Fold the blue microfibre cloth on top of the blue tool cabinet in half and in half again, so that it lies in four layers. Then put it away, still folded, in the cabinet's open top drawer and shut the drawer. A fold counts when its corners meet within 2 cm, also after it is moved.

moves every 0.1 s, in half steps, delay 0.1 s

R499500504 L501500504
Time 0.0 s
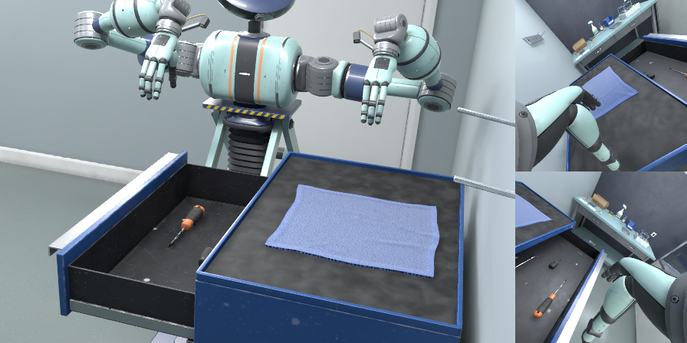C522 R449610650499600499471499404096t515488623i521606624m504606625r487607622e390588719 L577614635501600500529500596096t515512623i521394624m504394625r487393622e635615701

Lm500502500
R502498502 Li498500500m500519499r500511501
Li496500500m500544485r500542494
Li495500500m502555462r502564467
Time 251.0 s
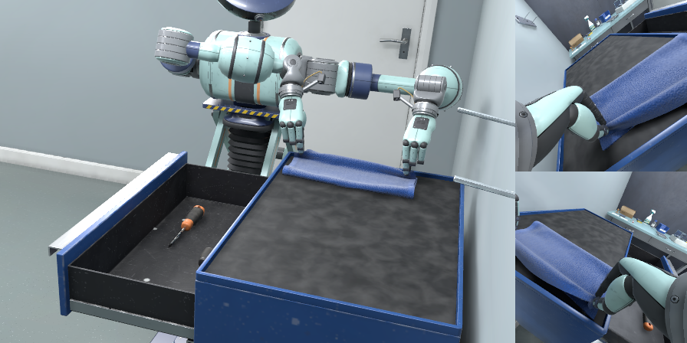C522 R537647653520598495481499402000t517537624i518553625m507545563r490543555e452590692 L603647628499600499534502594000t516461624i517445626m507455563r490457556e644620726

R494456477 L492458478
R490448474 L489450472500500498500
R489446470 L487448469
R490450468500502500500 L486450467
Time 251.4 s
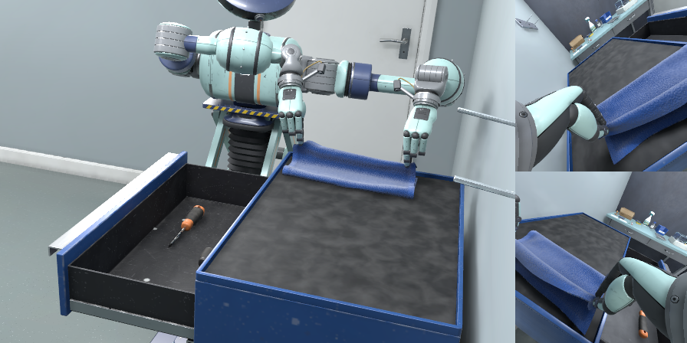C522 R536638648520598495481499402000t517537624i518553625m507545563r490543555e451587693 L601639622500600499534501594000t516461624i517445626m507455563r490457556e643618719

R488454463 L487454461
R487460457 L487462457
R484466452 L484468452
R483472450 L483472450
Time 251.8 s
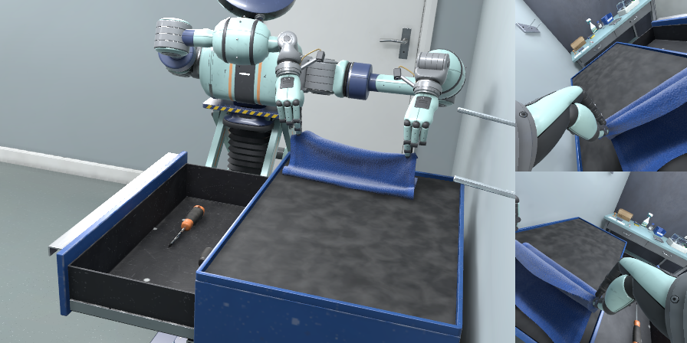C522 R533629639520598496480500402000t517537624i518553625m507545563r490543555e450585694 L598630613500600499534501594000t516461624i517445626m507455563r490457556e639615708

R483478450 L483476450
R484484450 L484484450
R484490452 L484490452e458476438
R482494452 L484494452
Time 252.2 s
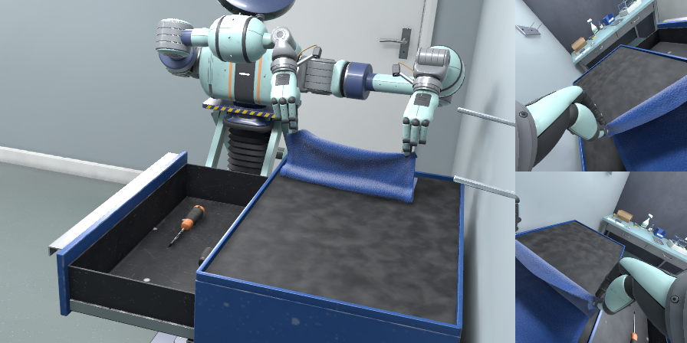C522 R529624626520598496480500402000t517537624i518553625m507545563r490543555e452586694 L594626601500600499535501594000t516461624i517445626m507455563r490457556e632610695

R484496454 L484496454
R487498459 L485502461
R493494481 L493496481
R504486513 L504484511
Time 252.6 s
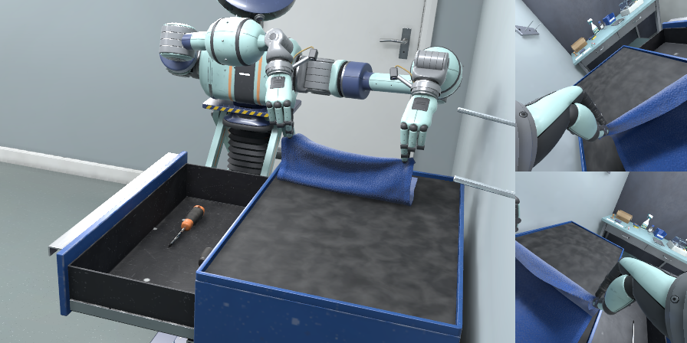C522 R527624618520598496480500402000t517537624i518553625m507545563r490543555e454587693 L592626592500600499535501594000t516461624i517445626m507455563r490457556e627608689

R511476539 L512476537
R516474550 L516474550
R515476551 L516478550
R516484548 L514482545
